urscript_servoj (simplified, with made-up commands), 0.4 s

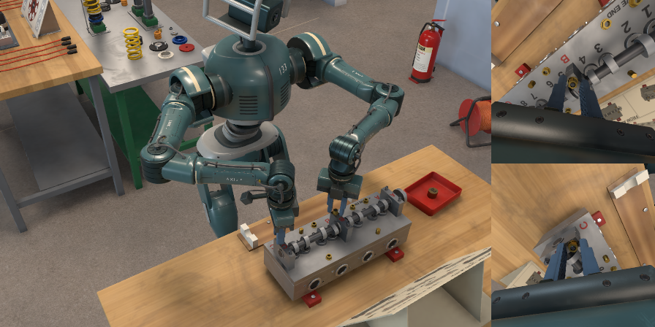R joints 93 40 -92 94 93 -90 164, 493 -186 178, 0 0 -100, -94 35 0, 22. L joints 89 11 -86 78 88 -94 -164, 493 2 178, 0 0 -100, 78 63 0, 22. Torso joints 417. Base. Camera 1218 -687 1162, -67 37 -64, 50 87 -2
right: servoj([1.6310, 0.7039, -1.6116, 1.6365, 1.6185, -1.5681, 2.8637])
right: rq_move(204)
left: servoj([1.5535, 0.1935, -1.5007, 1.3624, 1.5418, -1.6376, -2.8624])
left: rq_move(204)
set_torso([0.417])
set_base([0.000, 0.000, 0.0000])

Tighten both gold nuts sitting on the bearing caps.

right: servoj([1.6200, 0.7044, -1.6003, 1.6379, 1.6092, -1.5732, 2.4717])
left: servoj([1.5582, 0.1948, -1.5111, 1.3625, 1.5502, -1.6282, -2.4697])
set_torso([0.418])
